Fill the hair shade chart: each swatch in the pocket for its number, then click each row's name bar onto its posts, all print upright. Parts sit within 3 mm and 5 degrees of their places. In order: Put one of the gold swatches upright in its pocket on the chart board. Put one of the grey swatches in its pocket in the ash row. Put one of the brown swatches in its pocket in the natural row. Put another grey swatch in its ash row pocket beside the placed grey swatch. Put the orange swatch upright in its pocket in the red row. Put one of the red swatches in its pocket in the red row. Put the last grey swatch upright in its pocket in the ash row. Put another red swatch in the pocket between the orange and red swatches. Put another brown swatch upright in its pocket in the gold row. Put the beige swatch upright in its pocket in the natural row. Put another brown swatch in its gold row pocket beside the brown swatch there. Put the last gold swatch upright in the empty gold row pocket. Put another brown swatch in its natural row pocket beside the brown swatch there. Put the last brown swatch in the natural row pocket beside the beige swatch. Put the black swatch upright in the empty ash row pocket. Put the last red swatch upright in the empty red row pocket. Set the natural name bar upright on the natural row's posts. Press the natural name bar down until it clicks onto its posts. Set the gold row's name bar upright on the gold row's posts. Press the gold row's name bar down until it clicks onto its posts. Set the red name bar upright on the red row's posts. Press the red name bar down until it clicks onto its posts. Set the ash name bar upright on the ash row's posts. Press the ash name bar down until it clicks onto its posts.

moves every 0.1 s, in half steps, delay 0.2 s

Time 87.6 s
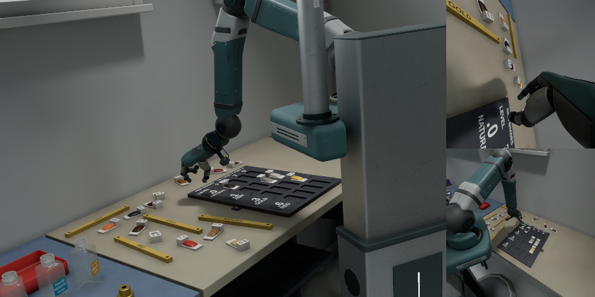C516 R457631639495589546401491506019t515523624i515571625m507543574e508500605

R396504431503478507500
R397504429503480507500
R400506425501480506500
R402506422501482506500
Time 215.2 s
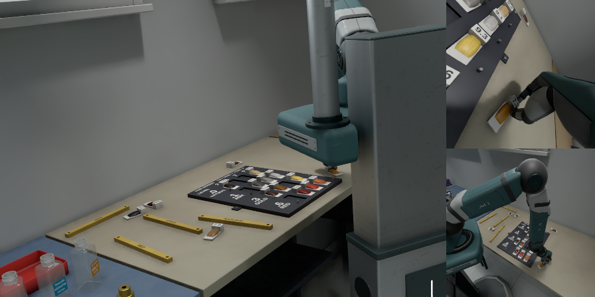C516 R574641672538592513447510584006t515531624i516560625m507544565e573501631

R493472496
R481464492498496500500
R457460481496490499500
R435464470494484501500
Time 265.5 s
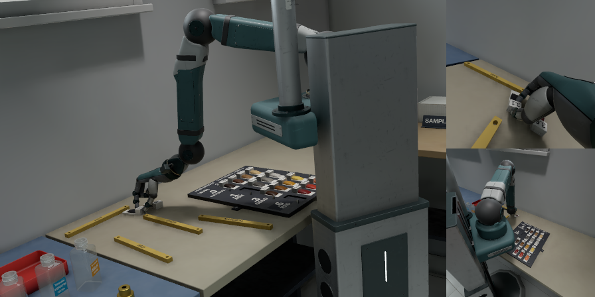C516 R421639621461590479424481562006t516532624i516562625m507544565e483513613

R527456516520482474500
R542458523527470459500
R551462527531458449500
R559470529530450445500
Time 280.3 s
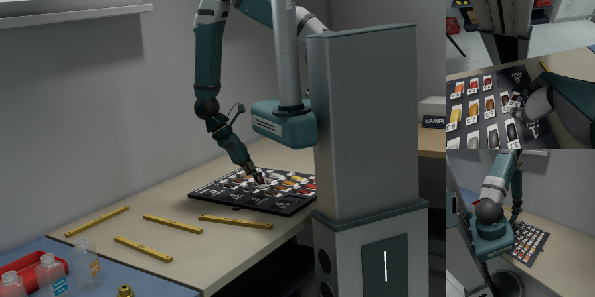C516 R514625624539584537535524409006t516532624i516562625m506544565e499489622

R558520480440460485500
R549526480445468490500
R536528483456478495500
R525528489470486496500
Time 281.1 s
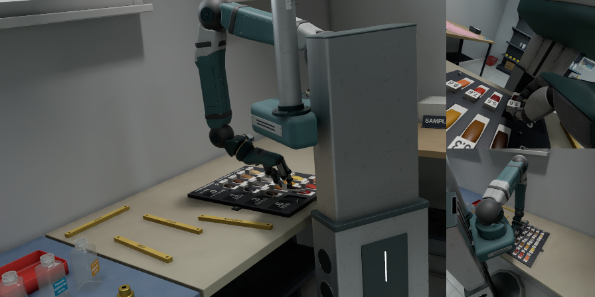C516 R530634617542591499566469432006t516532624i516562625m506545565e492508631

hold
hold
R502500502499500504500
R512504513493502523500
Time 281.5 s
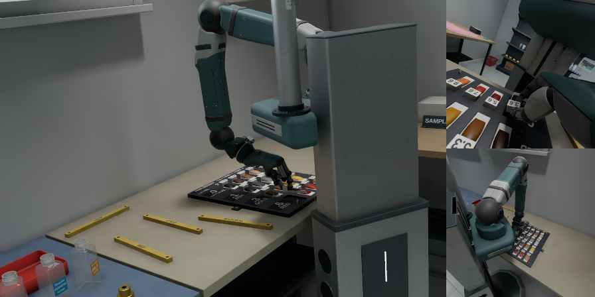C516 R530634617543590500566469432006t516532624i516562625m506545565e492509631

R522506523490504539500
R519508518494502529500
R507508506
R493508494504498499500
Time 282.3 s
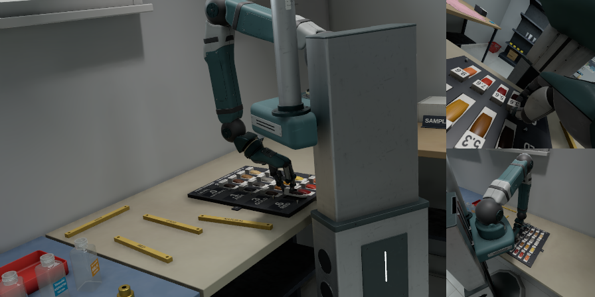C516 R531638619527596500570480431006t516532624i516562625m506545565e496505635

R495506493512504492500
R498498498
R500490500503502497500
R495488493503500484500
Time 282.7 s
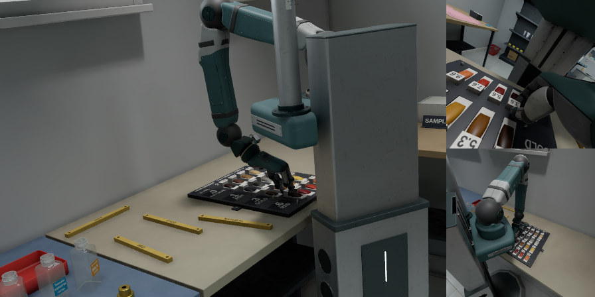C516 R530638618532595506567482428006t516532624i516562625m506545565e494506632

R493490486504498472500
R492494488502498480500
hold
hold
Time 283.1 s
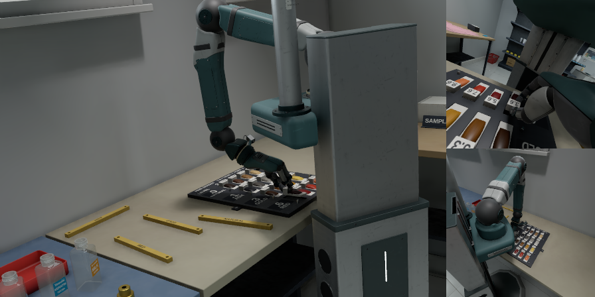C516 R529636616544589508565474428006t516532624i516562625m506545565e490509627

hold
hold
R503506505488494510500
R507510508477490520500
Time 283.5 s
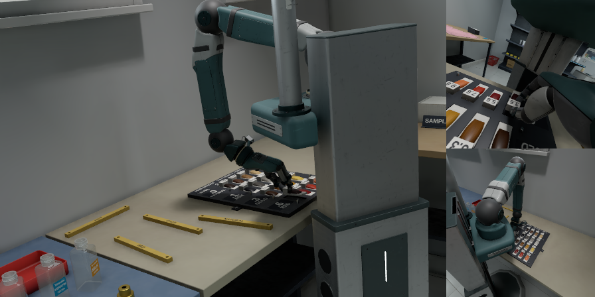C516 R530636616544589508565474428006t516532624i516562625m506545565e490509627

R505512505483492515500
R500512502
R496508501502500502500
R498502502503500505500
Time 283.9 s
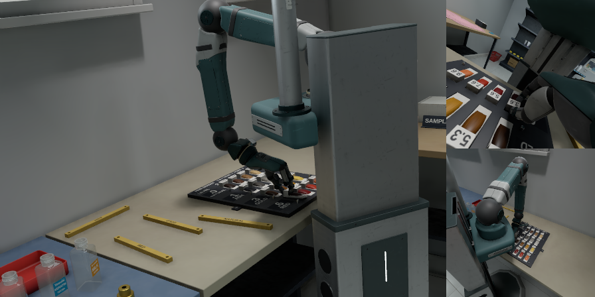C516 R530639616535594499571473435006t516532624i516562625m506545565e492510631

R502500500506500511500
R504500499507500516500
R510500502499498516500
R512500509491498514500
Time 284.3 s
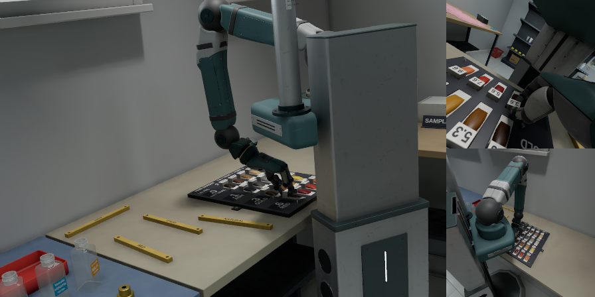C516 R530639617527596503573482434005t516533624i516562625m506545565e493506631

R509504506
R502506500502502500500
R495510493510504492500
R492512490515504489500
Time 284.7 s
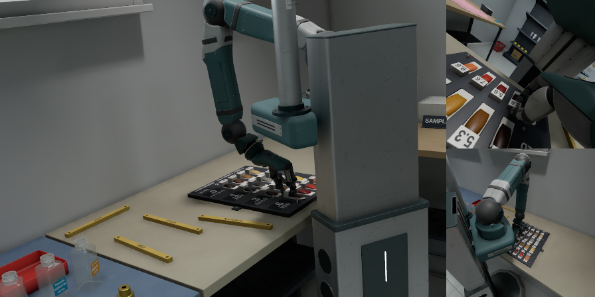C516 R531639617523597501573483434005t514532624i516562625m506545565e496505634

R495510493510502492500
hold
R500506500502500500500
hold
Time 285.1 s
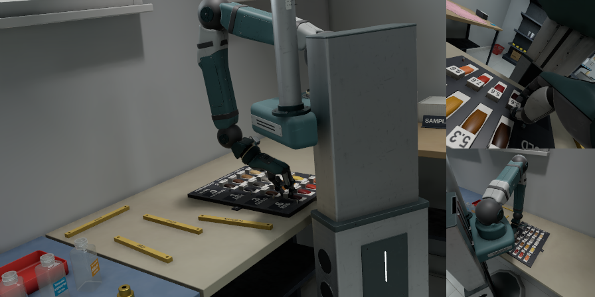C516 R530640616528596506572483432006t516532624i516561625m506545565e492507630

R500500500500500500500
hold
hold
hold
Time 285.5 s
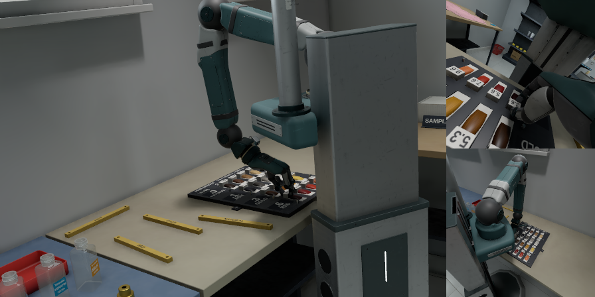C516 R530640616529596506571483432006t516531624i516561625m506545565e492507630

Rt500505499
R500502500t500502500i500498500
R500506500t500499500i500501500
Rt500497500i500503500
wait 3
R500492500
R500478500502500500500t500496501i499504501
R496470499509504498500t500497500m500500502
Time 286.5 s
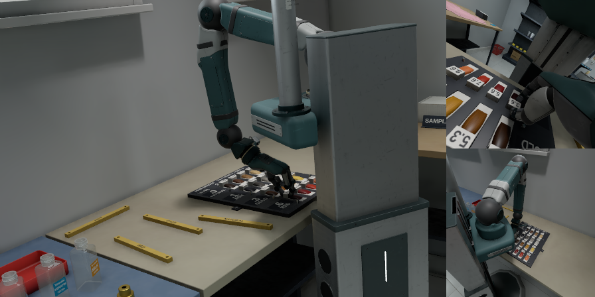C516 R530639616528596506572483432009t516530624i516564625m506545565e493506630

R493468496518510492500t500498500m500498504
R483472492532518484500i500501500m500500503
R475478491545528479500t500499500i500501500m500498505
R470486489555536475500
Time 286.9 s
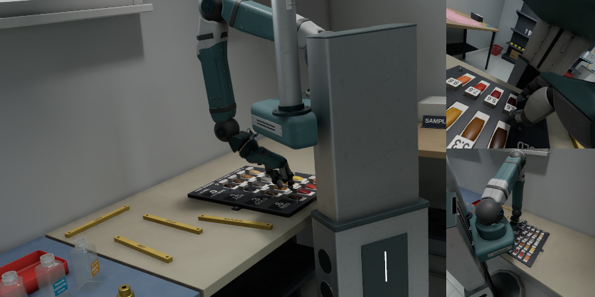C516 R528632616537591520563492423013t515527624i515567625m506544568e493500624

R468490489560542476500m500499504
R468494489562546479500
R467496491564550479500m500501502
R467500491561552481500
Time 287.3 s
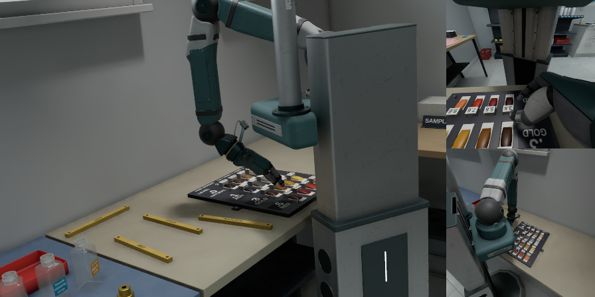C516 R522629614559570540540518410013t515527624i515568626m506542572e488502615

R469502493561554483500m500501502
R471502494561554484500
R473502494559554484500
R473502494559556484500
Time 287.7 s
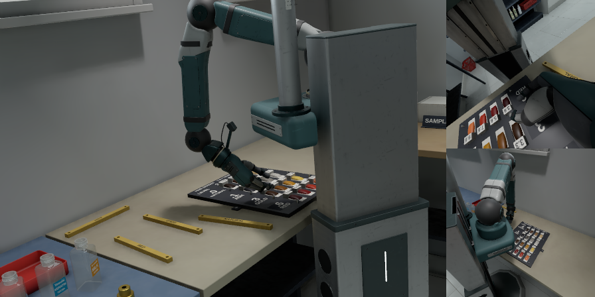C516 R515628612586538535506560421014t515526624i515568626m506543574e486506613

R473502494559556484500
R475502495557556484500
R477502493557556484500
R479502493559556484500
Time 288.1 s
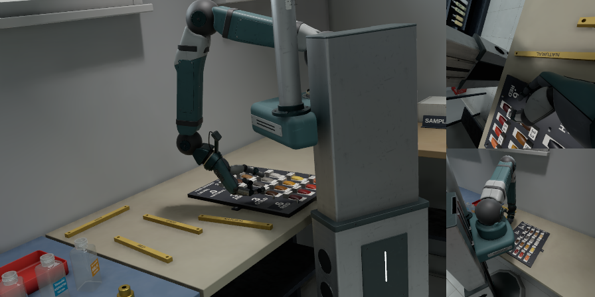C516 R510627609599516506488589456014t515526624i515568626m506543574e485509615

R479502491559556484500
R479502491559556482500
R480502489559556482500
R482500488559554482500
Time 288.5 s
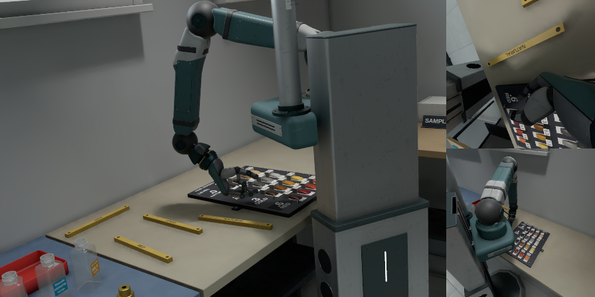C516 R505628606595508469492600504014t515526624i515568626m506543574e485510616

R483500484559554482500
R483500482561552483500
R484500480563552483500
R485500476563550483500
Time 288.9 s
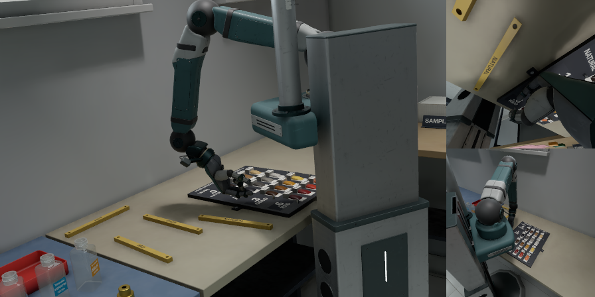C516 R500628601577518439516587547014t515526624i515568626m506543574e485508614

R483500474565548483500
R484502470567546486500
R484504468568544488500
R485506464570544490500
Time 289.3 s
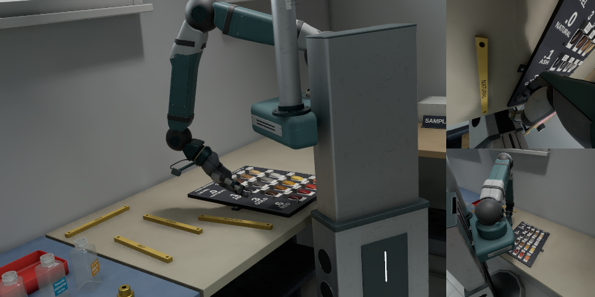C516 R496629595559540430543558569014t515526624i515568626m506543574e485505607

R484508462571542493500
R485512464564538496500
R489516467558532498500
R493520474545524500500
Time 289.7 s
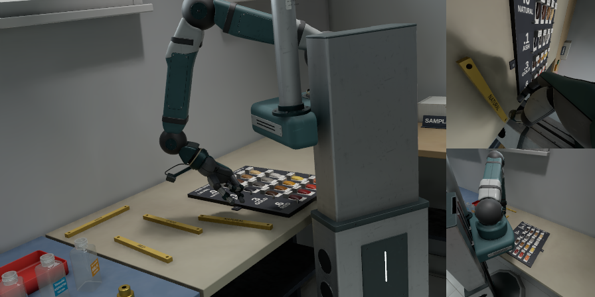C516 R492632588541571444568517571014t515526624i515568626m506543574e484504594

R496524483531516500500
R497520493516508501500
R498510500
R502504502500500500500
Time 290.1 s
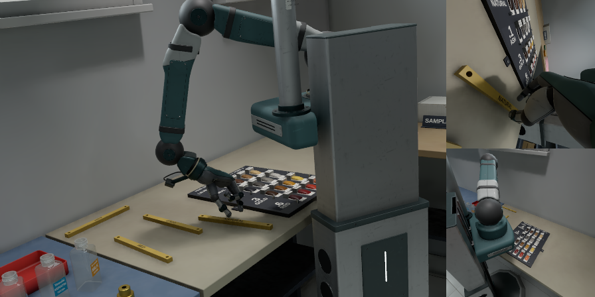C516 R491637584534584458577500564014t515526624i515568626m506543574e482508587

hold
R500500500
hold
hold
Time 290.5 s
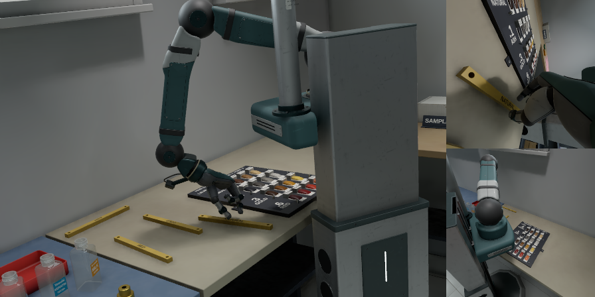C516 R491638584535584458577500564014t515526624i515568626m506543574e482508587

R500512502
R500524502500502500500
R500526502
R500520500
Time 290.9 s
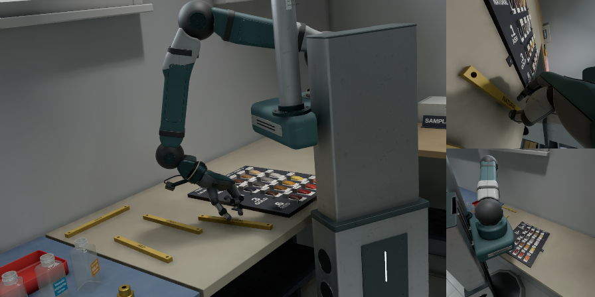C516 R491641584535584458578500563014t515526624i515568626m506543574e481511587

R500512500
hold
hold
Rt500504501i500495500
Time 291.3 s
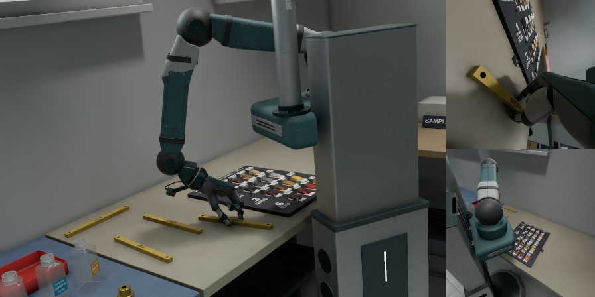C516 R491643584534584458578500563014t515526624i515568626m506543574e480513587

hold
Rt500504500i500494500
Rt500506500i500494500
Rt500506500i500494500
Rt500501500i500497500
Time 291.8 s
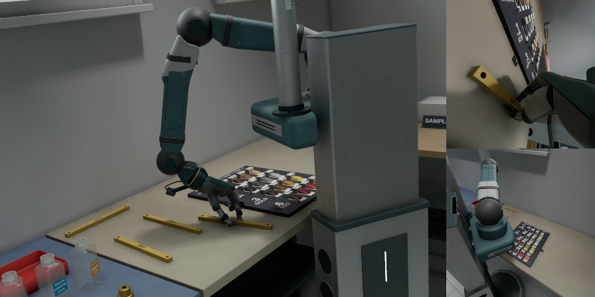C516 R490643584534584458578500563008t515530625i515563626m506543574e480513587

Rt501504498i501494498m500500499
Rt501507497i501492497m500500497
Rt501505498i501495498
Rt501506499i501495499m500500497
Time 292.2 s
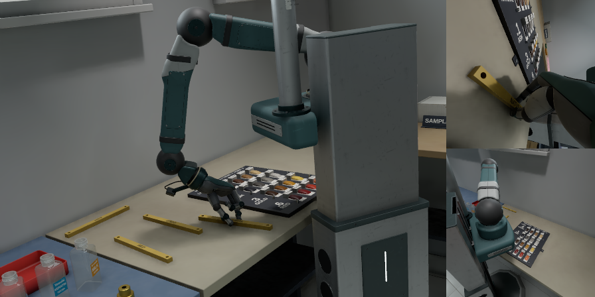C516 R491643584534584458578500563005t515531625i515560626m506543574e480513587

Rm500500497
Rm500500497
hold
R500498500t500506498i501493498m500500498
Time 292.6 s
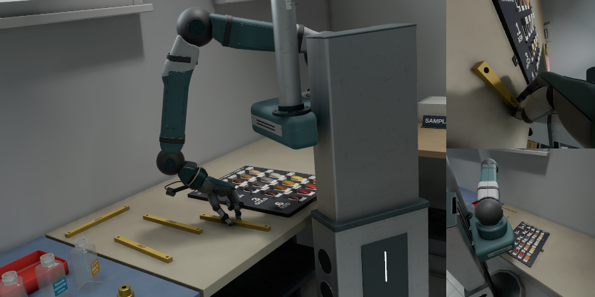C516 R490643584534584458578500563005t515532625i516560626m506544569e480513587

R500490500t500507498
R502482500t500505499i501494498
R502476498
R500470500500500502500
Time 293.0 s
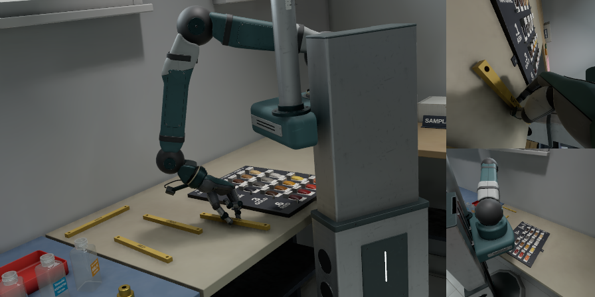C516 R491641584534584458578500563005t515532624i516560626m506544568e481511587

R498460502495498503500
R490450506486492507500
R476440515471482520500
R463438527458470532500
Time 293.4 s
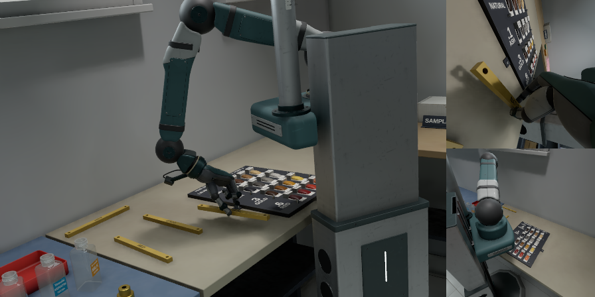C516 R489631585532582453574509566005t515531625i516560626m506544568e484503588

R458450534455458539500t500507498
R453462537458448544500i501494498
R451472537463442547500
R451480537471436549500i501493498
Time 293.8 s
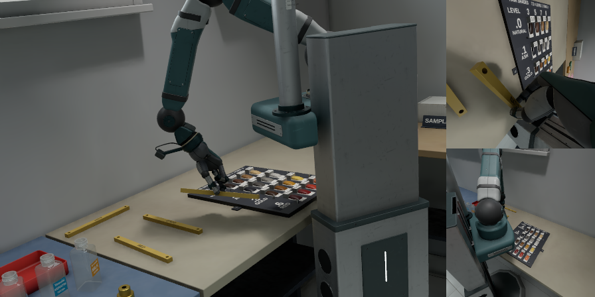C516 R480621591527574438546547575004t515532624i516560626m506544568e494487598

R453484537480432547500i501492498m500500499
R453488539488430546500t500507498i501491497m500500498
R455492539494430546500
R457496540503428544500m500501498
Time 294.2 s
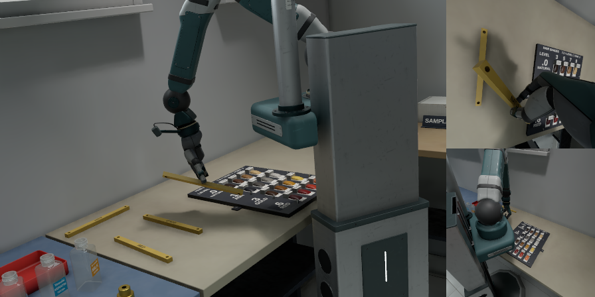C516 R468617601533575442478565572004t515532624i516560626m506544566e500481603

R461498541510426541500i501492498
R462502541516426540500
R466506542523428538500
R468510542529430535500
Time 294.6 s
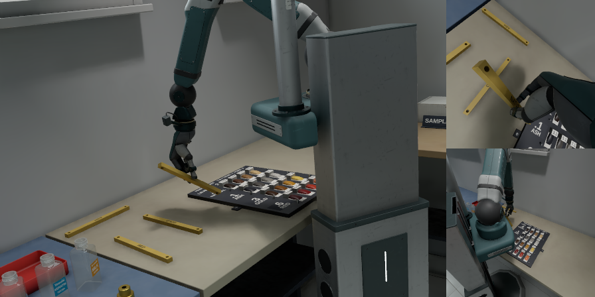C516 R459618611533589469425545549005t515532624i516560626m507545565e503479606

R470516543536432534500
R474522545542432532500
R476530546547436529500
R480542547551440527500
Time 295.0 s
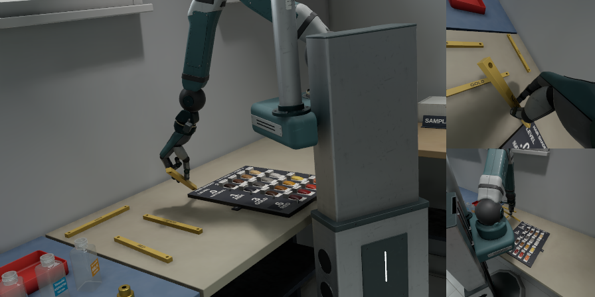C516 R453621621518598504403518516004t515532624i516560626m507545565e501482610

R481560549556444526500
R484574546555452522500
R491578531538470514500
R497568516519486506500
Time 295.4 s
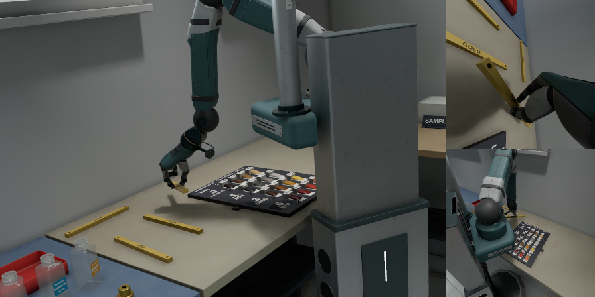C516 R447633633490589545403501477004t515532624i516560626m507545565e491497615

R501542504508494502500
R502520500t500506499i501493498
Rt500504499i501494498
Rm500499502
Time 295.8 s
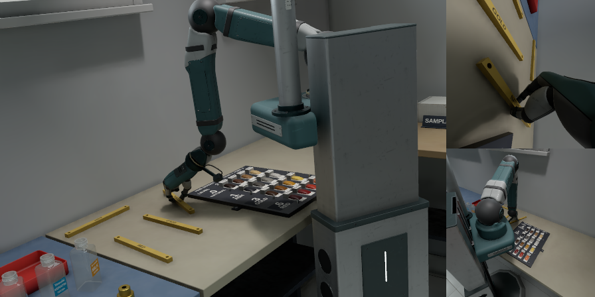C516 R447643635485584552404501471005t515532624i516560626m507545565e486509618

hold
Rt500505499i501495499m500499502
R500500500496504499500
R500498502488510497500
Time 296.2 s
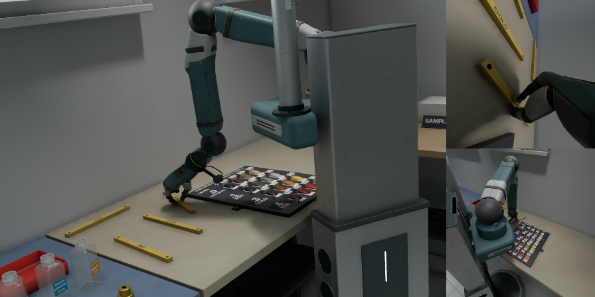C516 R447643635485584552404500471005t515532625i516559626m507544567e486509618

R497498503480518496500
R497498505473528494500
R497498505468534495500
R497498505470536498500
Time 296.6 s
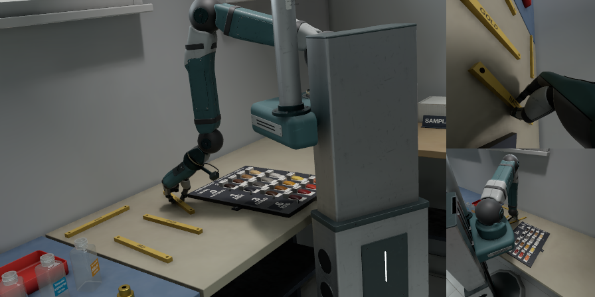C516 R447643635495592538401500488005t515531625i516559626m507544567e488506618

R499498506469536500500
R501500506471536502500
R501500506472538504500
R501500506472538504500
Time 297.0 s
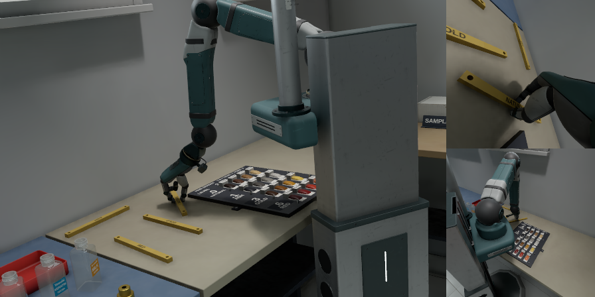C516 R447643635502598519401500512005t514531625i516559626m507544567e489504620

R501500506476536507500
R501500504480532508500t503506499m500500501
R503492505484526507500
R502474502
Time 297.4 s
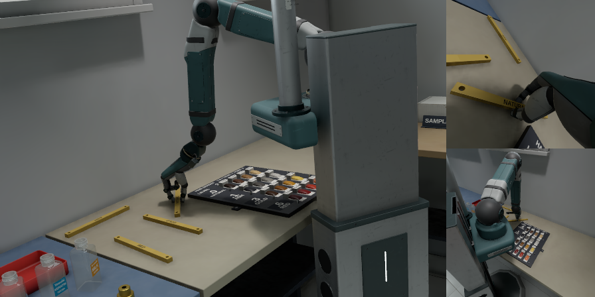C516 R447643636499600499409500541005t514531625i516559626m507544568e490504622

R500456500
R500440500500500500500
R500438500
R502448500
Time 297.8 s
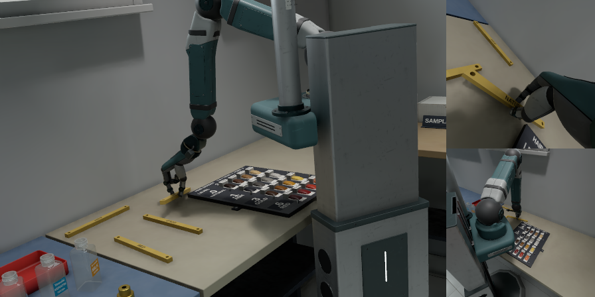C516 R447632636498600497410500544004t516532625i516559626m507544568e494496621

R507462504500500498500
R520474512500504498500
R538484525500506498500
R559490537502510498500
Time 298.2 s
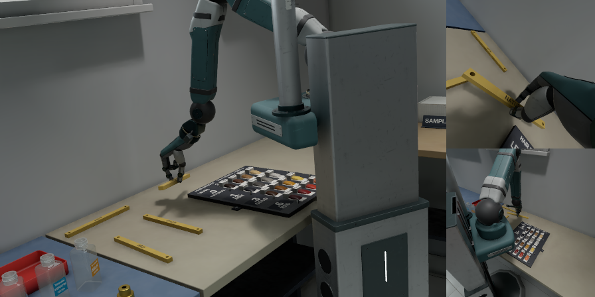C516 R449625637499600497411500545004t516532625i516559626m507544568e499488619

R578494547504514499500
R591496552505516497500
R601498555505516495500
R605500553505518495500
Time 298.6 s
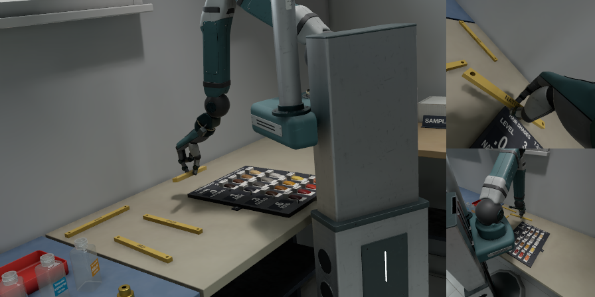C516 R467623648500600500416500554004t516532625i516559626m507544568e506484626

R607504552505520495500t500506498i501494498
R608508548503520495500m500500499
R605514545504520493500t500507498i501493498
R596520539503518495500t500508498i501492498m500501498
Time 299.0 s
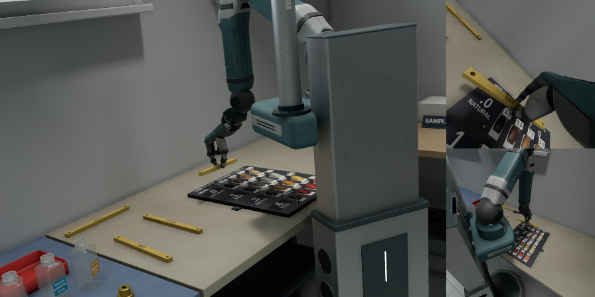C516 R490625658504600502425501566004t516532625i516559626m507544568e514483636

R577522531503516495500m500501498
R553524522503510497500
R530522515502506498500t500506499i501493498m500500499
R515514507t499504499i500495498
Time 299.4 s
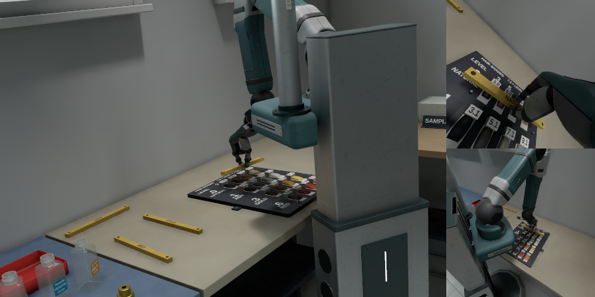C516 R504629663506600504432502573004t516532624i516559626m507545566e520487646

R507506504t499505499m500499501
R502502502500500498500m500499502
hold
R500500500
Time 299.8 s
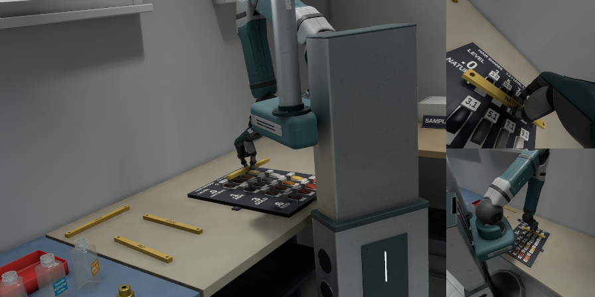C516 R506631664507600504433502574005t515532625i516559626m507544566e520490648

hold
R500504500500502502500
R500512500501508506500
R500518502502510511500
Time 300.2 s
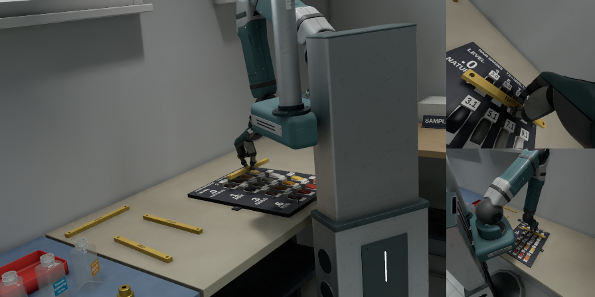C516 R505632664506600504434501575004t515532625i516559626m507544567e520490648

R500518500
R500514500
hold
R500502500
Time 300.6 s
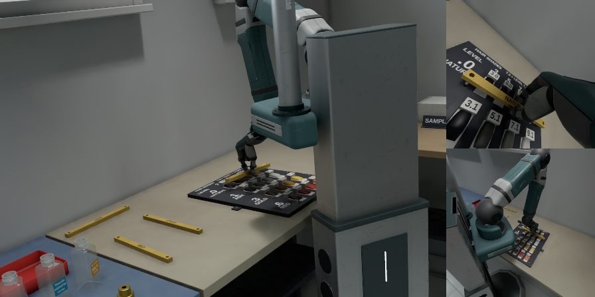C516 R505635664503600504436498577004t515532625i516559626m507544567e518495651

hold
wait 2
R500498498500502502500
hold
hold
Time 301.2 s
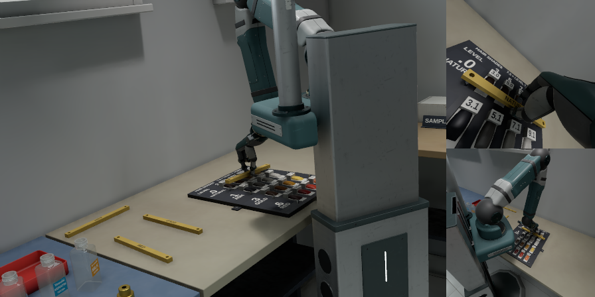C516 R505635664502600504437498577004t515532625i516559626m507544567e518496651

R502502500
R502504500
R500506500498500500500
R500506500
